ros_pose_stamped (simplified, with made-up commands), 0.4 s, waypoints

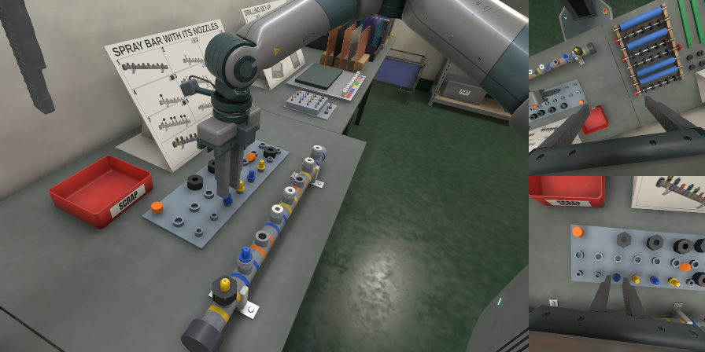R 572 -109 58, 0 0 -100, 12 -99 0, 27. L 594 221 319, 0 0 -100, 0 100 0, 128. Base. Camera 243 244 470, 45 -65 -61, -77 -63 10
right_pose: {position: {x: 0.5716, y: -0.1089, z: 0.0581}, orientation: {x: -0.998, y: -0.060, z: 0.000, w: 0.001}}
right_gripper: {position: 0.0266}
left_pose: {position: {x: 0.5939, y: 0.2215, z: 0.3191}, orientation: {x: 0.000, y: -1.000, z: 0.000, w: 0.001}}
left_gripper: {position: 0.1280}
base: {forward: 0.0000, left: 0.0000, turn_left: 0.000}

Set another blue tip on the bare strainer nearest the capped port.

right_pose: {position: {x: 0.5713, y: -0.1082, z: 0.0345}, orientation: {x: -0.998, y: -0.060, z: 0.000, w: 0.002}}
left_pose: {position: {x: 0.5938, y: 0.2213, z: 0.3192}, orientation: {x: 0.000, y: -1.000, z: 0.000, w: 0.001}}
